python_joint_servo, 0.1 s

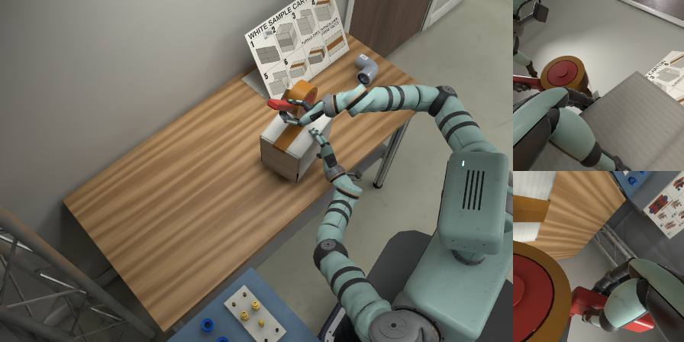R joints 54 60 -32 113 65 -51 -58, 603 -179 352, 99 -6 -15, 0 94 -34, 17, tips 10 23 104, 17 50 104, 1 55 106. L joints 69 -12 -90 48 -28 -73 143, 530 -249 135, 80 -38 -46, -41 20 -89, 81, tips 13 10 103, 18 -89 104, 4 -89 105. Torso joints 262. Base. Camera 173 512 1419, 31 -38 -87, -81 -58 -4
right.servo_j([0.941, 1.055, -0.551, 1.965, 1.136, -0.897, -1.017])
right.gripper.move(0.017)
right.move_thumb(0.010, 0.023, 0.104)
right.move_index(0.017, 0.050, 0.104)
right.move_middle(0.001, 0.055, 0.106)
left.servo_j([1.211, -0.205, -1.570, 0.838, -0.489, -1.269, 2.487])
left.gripper.move(0.081)
left.move_thumb(0.013, 0.010, 0.103)
left.move_index(0.018, -0.089, 0.104)
left.move_middle(0.004, -0.089, 0.105)
torso.move(0.262)
base.move(0.000, 0.000, 0.000)

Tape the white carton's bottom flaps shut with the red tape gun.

right.servo_j([0.982, 0.985, -0.585, 1.962, 1.079, -0.961, -0.947])
right.gripper.move(0.002)
right.move_thumb(0.027, 0.059, 0.086)
right.move_index(0.017, 0.036, 0.098)
right.move_middle(0.004, 0.039, 0.099)
left.servo_j([1.210, -0.210, -1.572, 0.823, -0.478, -1.251, 2.483])
left.gripper.move(0.072)
left.move_thumb(0.013, 0.010, 0.104)
left.move_index(0.017, -0.074, 0.107)
left.move_middle(0.004, -0.076, 0.107)
